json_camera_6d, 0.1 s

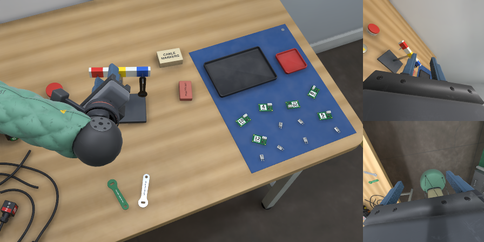R 129 356 754, -8 47 88, 46 80 -39, 110. L -159 -94 964, -5 -62 78, 70 -58 -41, 36. Camera 1113, 8 -47 -88
{"right": {"position": [0.129, 0.356, 0.754], "rotation": [0.883, -0.375, 0.284, 0.463, 0.796, -0.389], "gripper": 0.110}, "left": {"position": [-0.159, -0.094, 0.964], "rotation": [-0.708, -0.529, -0.469, 0.705, -0.576, -0.414], "gripper": 0.036}}

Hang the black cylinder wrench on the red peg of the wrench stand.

{"right": {"position": [0.129, 0.356, 0.754], "rotation": [0.883, -0.375, 0.283, 0.463, 0.797, -0.388], "gripper": 0.110}, "left": {"position": [-0.148, -0.087, 0.985], "rotation": [-0.573, -0.554, -0.604, 0.819, -0.365, -0.442], "gripper": 0.036}}
